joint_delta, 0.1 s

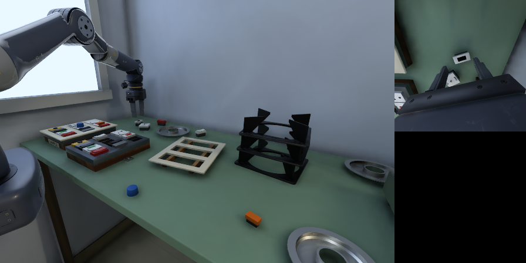R joints -35 70 34 0 76 -89, 592 377 865, 0 0 -100, 82 57 0, 63. Torso joints 490. Base. Camera 198 -523 1085, 63 71 -32, 75 -66 1

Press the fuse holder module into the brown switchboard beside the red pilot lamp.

R499517482501496492500 B500500500
